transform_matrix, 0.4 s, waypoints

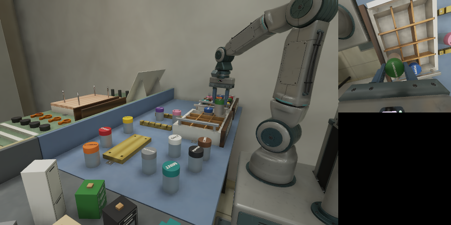R 296 -220 154, 0 -1 -100, 98 -19 0, 47. Base. Camera 181 673 363, 38 -87 -30, -91 -41 2
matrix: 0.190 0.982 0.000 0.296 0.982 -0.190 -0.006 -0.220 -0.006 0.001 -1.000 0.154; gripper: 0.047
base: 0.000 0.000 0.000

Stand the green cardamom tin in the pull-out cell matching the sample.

matrix: 0.175 0.985 0.006 0.296 0.985 -0.175 -0.005 -0.220 -0.004 0.007 -1.000 0.092; gripper: 0.037
base: 0.000 0.000 0.001
